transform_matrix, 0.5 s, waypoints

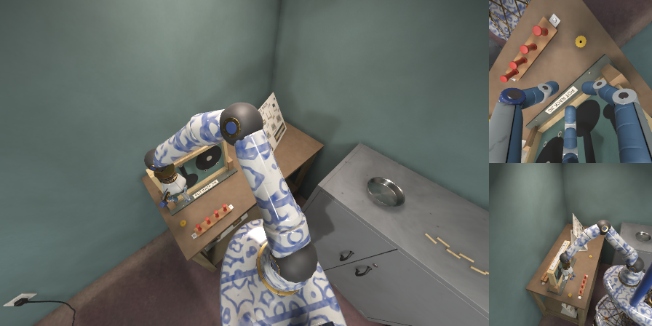R 401 326 182, -1 -2 -100, 75 66 -2, 38, tips 0 -27 146, 23 14 146, -23 13 146. Base. Camera 14 134 835, 61 -14 -78, -22 -97 0
matrix: -0.665 0.747 -0.010 0.401 0.747 0.664 -0.015 0.326 -0.005 -0.018 -1.000 0.182; gripper: 0.038; thumb: 0.000 -0.027 0.146; index: 0.023 0.014 0.146; middle: -0.023 0.013 0.146
base: 0.000 0.000 0.000

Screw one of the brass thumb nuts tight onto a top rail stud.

matrix: -0.743 0.669 -0.003 0.350 0.669 0.743 -0.002 0.368 0.001 -0.004 -1.000 0.054; thumb: 0.000 -0.027 0.147
